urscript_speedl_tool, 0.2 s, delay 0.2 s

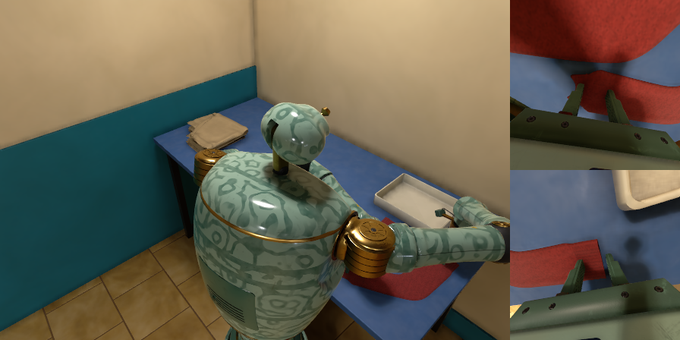R 623 964 742, -7 100 -5, 80 9 59, 40. L 302 964 695, 0 100 0, 94 0 -34, 40. Base. Camera 1778, -2 61 80, 100 4 0

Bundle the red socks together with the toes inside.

speedl(in_tool([0.000, -0.009, 0.000, 0.00, -0.01, 0.00]), a=5) # right
rq_move(180) # right
speedl(in_tool([0.001, 0.008, -0.002, 0.00, 0.00, 0.00]), a=5) # left
rq_move(177) # left
set_base([0.000, 0.000, 0.00])
